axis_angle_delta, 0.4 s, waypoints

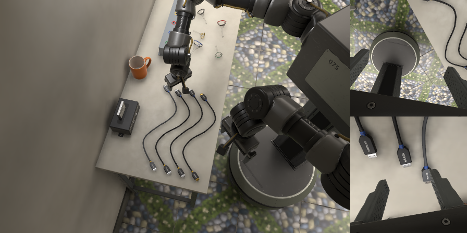R 421 -475 78, 0 -18 -98, 100 1 0, 60. L 454 -51 335, 0 0 -100, 0 -100 0, 110. Camera 746 110 1203, -19 -37 -91, -85 52 -3

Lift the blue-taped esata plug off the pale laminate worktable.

right position: -0.3 0.9 -6.3; rotation: 0.96 0.27 -0.04 0.5; gripper: 3.7
left position: 0.0 0.0 0.0
